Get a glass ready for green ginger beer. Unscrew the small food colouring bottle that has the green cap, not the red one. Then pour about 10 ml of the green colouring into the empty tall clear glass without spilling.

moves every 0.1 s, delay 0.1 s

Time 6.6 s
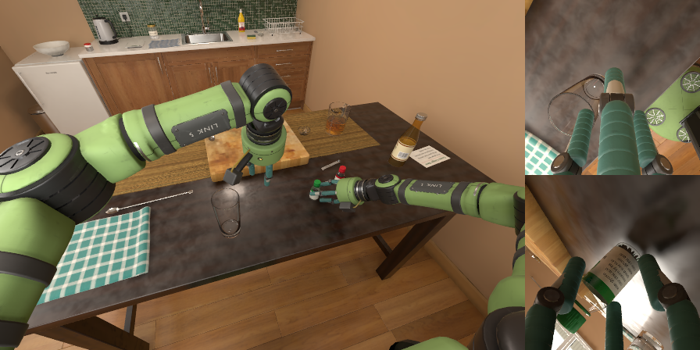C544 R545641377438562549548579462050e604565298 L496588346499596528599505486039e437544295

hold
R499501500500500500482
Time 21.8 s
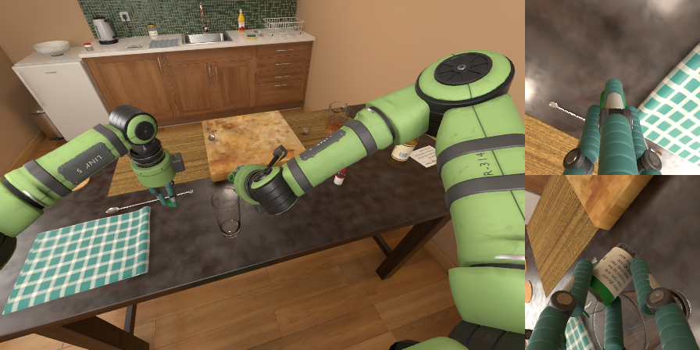C544 R482602353468561572593533514036e559530321 L434614344500600502484502401020e400564281

L487559497499503501500
L489553498499502500500
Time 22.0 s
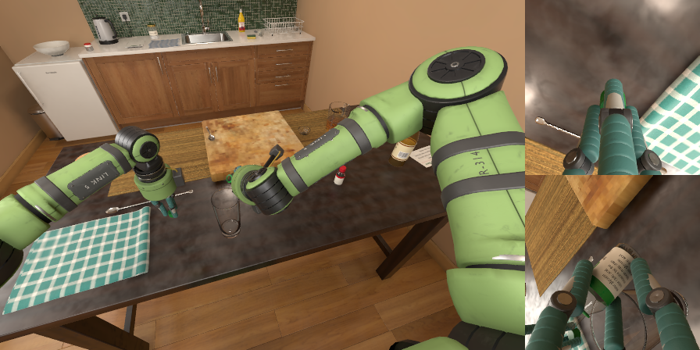C544 R481602353469562572594530515036e557529321 L431626343500600501481501402020e400569280

L491546498499502500500
L495533500
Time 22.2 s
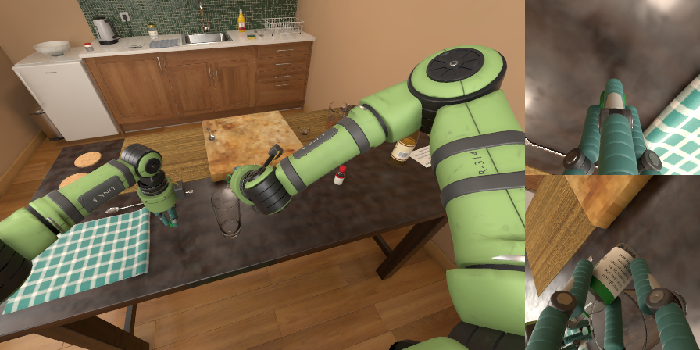C544 R481602353469562572594530515036e557529321 L429637343500600500479500402020e401573279

L497523500
L499513500
